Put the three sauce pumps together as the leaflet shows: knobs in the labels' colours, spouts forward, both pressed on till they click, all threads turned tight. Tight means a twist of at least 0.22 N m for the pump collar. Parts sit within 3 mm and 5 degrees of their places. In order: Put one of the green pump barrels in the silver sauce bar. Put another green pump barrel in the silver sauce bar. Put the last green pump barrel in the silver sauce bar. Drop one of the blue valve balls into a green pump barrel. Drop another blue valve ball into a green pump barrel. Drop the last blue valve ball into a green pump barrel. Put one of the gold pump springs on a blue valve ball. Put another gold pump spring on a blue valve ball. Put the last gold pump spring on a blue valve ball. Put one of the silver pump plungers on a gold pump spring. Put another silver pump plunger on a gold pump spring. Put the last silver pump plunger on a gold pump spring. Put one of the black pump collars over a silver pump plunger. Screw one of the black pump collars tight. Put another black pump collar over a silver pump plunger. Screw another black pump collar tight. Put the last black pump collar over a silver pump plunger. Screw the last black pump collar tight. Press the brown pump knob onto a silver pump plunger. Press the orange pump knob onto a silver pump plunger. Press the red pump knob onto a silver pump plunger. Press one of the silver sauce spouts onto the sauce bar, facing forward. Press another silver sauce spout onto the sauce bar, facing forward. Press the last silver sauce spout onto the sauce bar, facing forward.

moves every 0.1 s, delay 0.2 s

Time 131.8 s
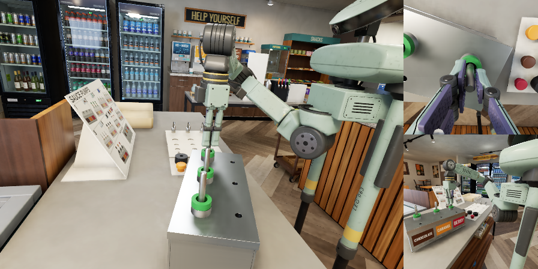C519 R512550392499600500475500597020e537514475

hold
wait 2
R500486501
R500472502e505487496
R501463503e507483494
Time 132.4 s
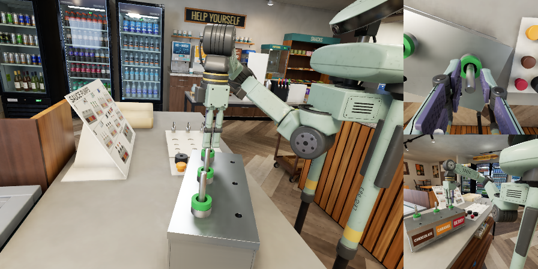C519 R512550392499600500475500597026e537514475

R502463506e507485495
R503474515500497500500e507495504
R505488524500493499531e508505514
R506497533500488499500
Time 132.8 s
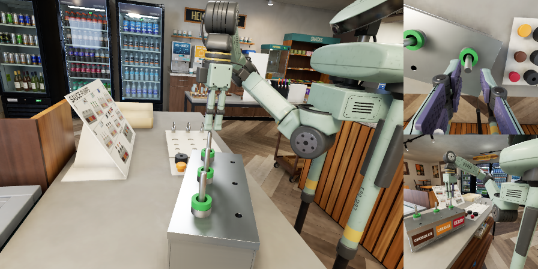C519 R512535394499600500475500597026e540509474

R507503536501484500500
R507514538501482500500e514522530
R507526536501482500500e528513534
R508535538500482500500e536514536
